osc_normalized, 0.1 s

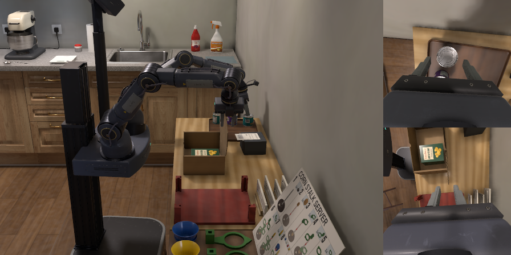R 559 -289 288, -3 37 -93, 100 8 0, 32. L 679 396 91, 26 2 -97, 8 -100 0, 80. Base. Camera 527 -1899 938, -6 92 -39, 100 7 0

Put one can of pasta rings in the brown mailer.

[0.000, 0.000, 0.000, 0.000, 0.000, 0.000, 0.42, 0.026, -0.001, -0.084, 0.000, 0.000, 0.000, -0.46, 0.000, 0.000, 0.000]
